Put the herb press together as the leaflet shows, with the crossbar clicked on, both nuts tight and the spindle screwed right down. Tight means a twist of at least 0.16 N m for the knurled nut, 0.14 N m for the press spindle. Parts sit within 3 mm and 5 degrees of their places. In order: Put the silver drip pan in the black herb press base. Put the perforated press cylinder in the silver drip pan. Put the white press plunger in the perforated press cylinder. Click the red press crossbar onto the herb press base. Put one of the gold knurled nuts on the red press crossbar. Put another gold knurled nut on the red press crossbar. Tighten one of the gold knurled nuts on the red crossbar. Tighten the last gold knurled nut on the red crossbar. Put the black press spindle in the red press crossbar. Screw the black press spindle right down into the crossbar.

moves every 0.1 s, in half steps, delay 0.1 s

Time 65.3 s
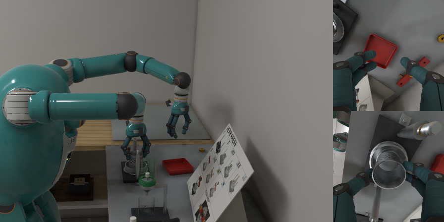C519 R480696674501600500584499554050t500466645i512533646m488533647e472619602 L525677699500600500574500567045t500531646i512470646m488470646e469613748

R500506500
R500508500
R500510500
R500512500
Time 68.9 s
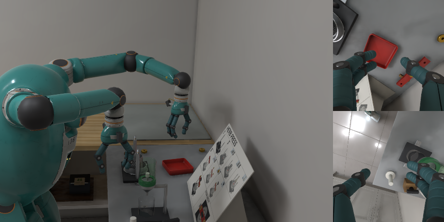C519 R467667578500600500585500552068t500457645i512542646m488542647e419600522 L525677699500600500574500567045t500531646i512470646m488470646e469613748

R548548419
R552552429e504510499
R555550439500498500500
R550542453
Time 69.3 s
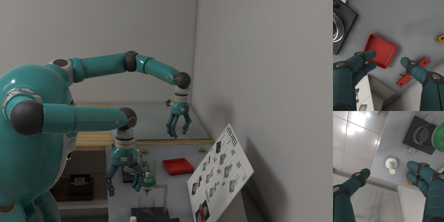C519 R477677563500600500585500553068t500457645i512542646m488542647e417602521 L525677699500600500574500567045t500531646i512470646m488470646e469613748

R536534465
R519518482
R505504494
hold
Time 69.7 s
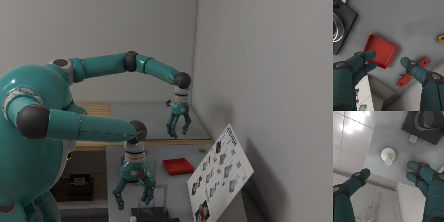C519 R484683556500600500584500553068t500457645i512542646m488542647e421605521 L525677699500600500574500567045t500531646i512470646m488470646e469613748

hold
R497522500t500504500i500496500m500496500
R496544501t500512500i500488500m500488500
R496546501t500512500i500488500m500488500
R498538501t500512500i500488500m500488500
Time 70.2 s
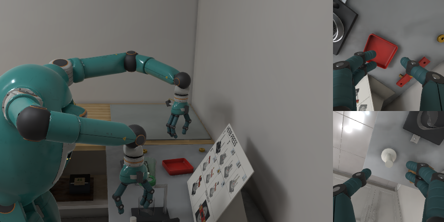C519 R483689556500600500584500554055t500463645i512536647m488536647e422607521 L525677699500600500574500567045t500531646i512470646m488470646e469613748

R500532500t500505500i500496500m500496500
R500528500t500505499i500496499m500496499
R500516500t500503500i500497500m500497500
Rt500505500i500495500m500495500
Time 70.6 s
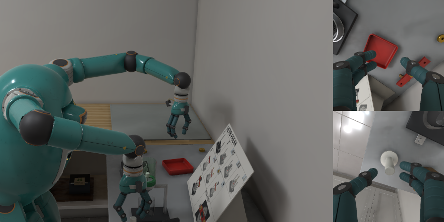C519 R483695556500600500585500553039t500472645i512528646m488528646e423610522 L525677699500600500574500567045t500531646i512470646m488470646e469613748

hold
Rt500502500i500499500m500499500
Rt500502500i500498500m500497500
Rt500510500i500490500m500489500
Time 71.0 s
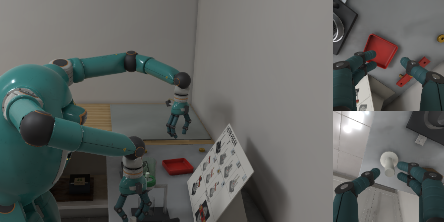C519 R483695557500600500585500553031t500476645i512524646m488524646e423610522 L525677699500600500574500567045t500531646i512470646m488470646e469612748

Rt500511500i500489500m500488500
Rt500510500i500488500m500489500
Rt500504499i500496499m500496499
Rt500509496i500495498m500493497
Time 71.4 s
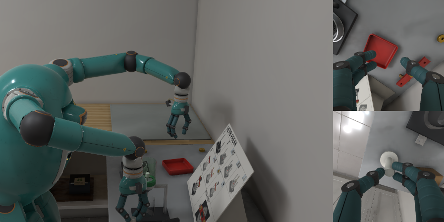C519 R483695557500600500585500553012t500485646i512513647m488515647e423610522 L525677699500600500574500567045t500531646i512470646m488470646e469612748

Rt500515493i500492496m500489495
Rt500509496i500495498m500492497
R500498500t500510496i500494498m500490496
R500482500
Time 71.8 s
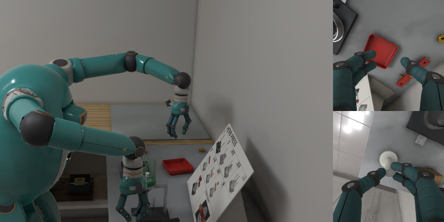C519 R483695556500600500585500553010t500487645i512512645m488515647e423610522 L525677699500600500574500567045t500531646i512470646m488470646e469613748

R500464500
R498444504i500495498
R495426511
R490414524
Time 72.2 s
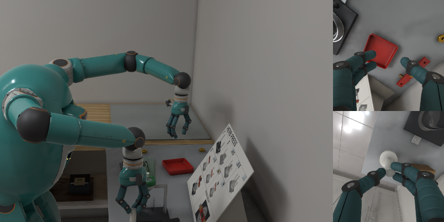C519 R482683558500600500585500553010t500487645i512512646m488515647e420606521 L525677699500600500574500567045t500531646i512470646m488470646e469612748

R487408536i500494498m500489496
R483412552t500512495i500493497m500488495e504470509
R479422564t500513494i500492497m500486495
R477434578t500514494m500486494
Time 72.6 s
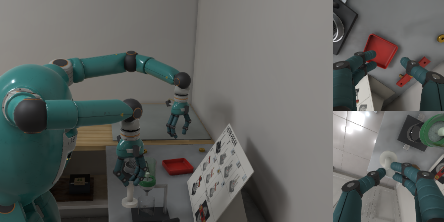C519 R479664569500600500585500553009t500487645i512512645m488515646e420600523 L525677699500600500574500567045t500531646i512470646m488470646e469613748

R477444585i500492497
R479454591
R482462596
R487468600e561476545
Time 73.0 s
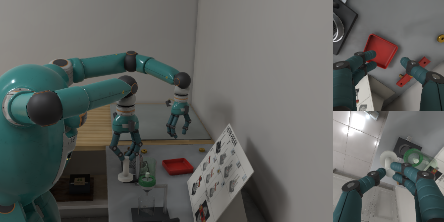C519 R474654589500600500585500553009t500487645i512512645m488515646e430596529 L525677699500600500574500567045t500531646i512470646m488470646e469613748

R491474602t500511495i500494498m500488495
R495480604t500509496i500496499m500489496
R501486605502500499500
R508492605
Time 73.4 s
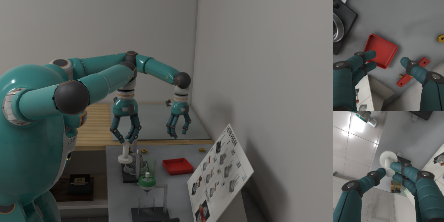C519 R473649608500600499585500553010t500487645i512512646m488515646e442593538 L525677699500600500574500567045t500531646i512470646m488470646e469613748

R512496604
R515500604502498499500e556490586
R517504603e548492589
R517508603503500498500t500510496i500495498e543500592
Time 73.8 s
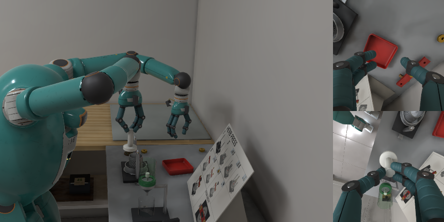C519 R476649632501600500584499554010t500487645i512512646m488515646e456591557 L525677699500600500574500567045t500531646i512470646m488470646e469613748

R517512603t500509496e537504591
R515520602t500510496e532508595 L500502500
R512526600e527512594
R505536597e519518589
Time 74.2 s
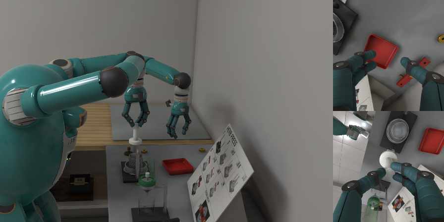C519 R480652654502600500584498554010t500487645i512512646m488515646e465592578 L525677699500600500574500567045t500531646i512470646m488470646e469613748

R497548590503500498500t500512495i500494498m500487495e514526583
R494558571t500513494i500493497m500486494e511530564
R492570545t500514494i500492497m500485494e510536542
R496562522t500512495i500494498m500487495
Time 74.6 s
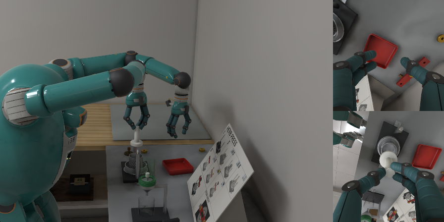C519 R480664672503600501584497554009t500487645i512512645m488515646e469597597 L525677699500600500574500568045t500531646i512470646m488470646e469612748

R500546507t500513495i500493498m500486495
R498526501t500511495i500495498m500487495
R499508498t500509497i500496499m500489496
hold
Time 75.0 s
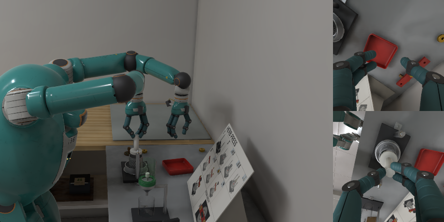C519 R479672674503600502584497554009t500487645i512512646m488515647e470603600 L525677699500600500574500567045t500531646i512470646m488470646e469612748

hold
R502508499t500510496
R502514499
R499514498
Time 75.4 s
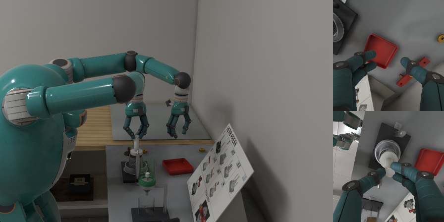C519 R480674674503600502584497554010t500487645i512512646m488515647e470603599 L525677699500600500574500567045t500531646i512470646m488470646e469612748

R500510500
R500506500
R500506500
R500506500
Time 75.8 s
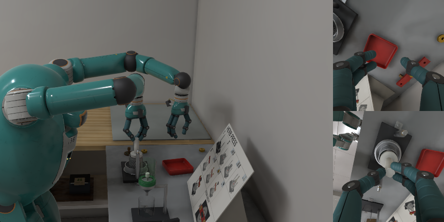C519 R480676674503600502584497554010t500487645i512512646m488515647e471605600 L525677699500600500574500567045t500531646i512470646m488470646e469612748

R500508500
R500516500
R500526500
R500534500
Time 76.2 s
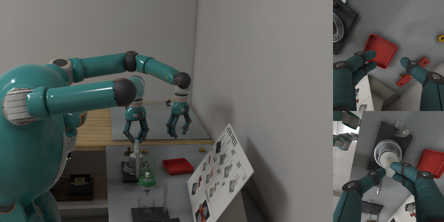C519 R480679674503600502584497554010t500487645i512512646m488515647e471606600 L525677699500600500574500567045t500531646i512470646m488470646e469612748

R500538500
R500540500
R501540502
R500534500e502514503
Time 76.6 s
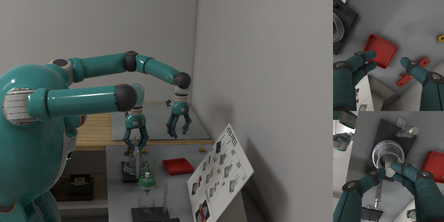C519 R480688674503600502584497554010t500487645i512512646m488515647e472612601 L525677699500600500574500567045t500531646i512470646m488470646e469612748

R500528500e502508503
R500516500
Rm500488495
Rt500512495i500495498m500487495
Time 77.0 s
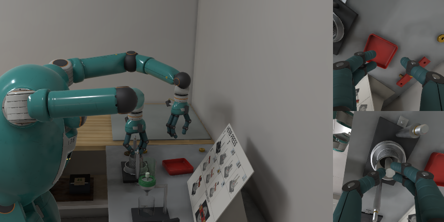C519 R480691674503600502584496554009t500487645i512512646m488515646e472613601 L525677699500600500574500567045t500531646i512470646m488470646e469613748

Rt500513494i500493497m500486494
Rt500511496i500495498m500489496
R500506500500498500500t500503499i500498500m500496499
R500504500500494500500t500499500i500501500m500501500
R499504498500494500500t500498500i500503500m500502500
R499502498500494500500t500497500i500504500m500503500
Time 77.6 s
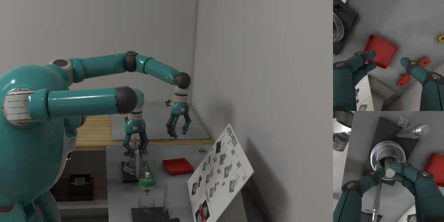C519 R480691674503600502583496556011t500486645i512512646m488515646e472613601 L525677699500600500574500567045t500531646i512470646m488470646e469613748

R500498500t500496500i500505500m500504500
R500492500500498500500t500488500i500513500m500512500
R500482500m500509500
R502472499i500508500m500506500
